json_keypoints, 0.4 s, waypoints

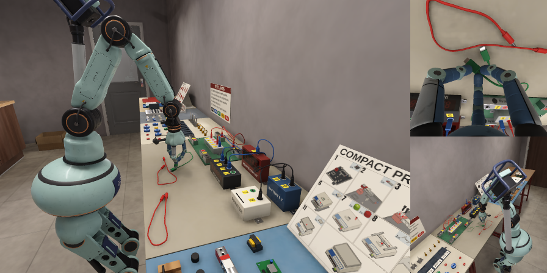R 350 -29 64, 3 6 -100, 34 94 7, 11, tips 0 -22 143, 12 5 146, -5 2 143. Base. Camera 236 -956 499, 25 91 -33, 96 -27 -1
{"arm": {"points": [345.9, -36.1, 184.2, 344.4, -43.2, 63.4, 354.9, -14.4, 65.5], "thumb": [0.0, -22.0, 143.0], "index": [11.8, 4.7, 146.5], "middle": [-5.1, 2.0, 143.0]}, "base": [0.0, 0.0, 0.000]}

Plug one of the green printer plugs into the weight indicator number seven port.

{"arm": {"points": [345.3, -37.0, 189.6, 347.2, -39.4, 69.3, 354.1, -20.6, 70.7], "thumb": [0.0, -18.7, 146.6], "index": [2.6, 4.8, 142.6], "middle": [3.5, 1.0, 138.3]}, "base": [0.0, -0.2, 0.000]}
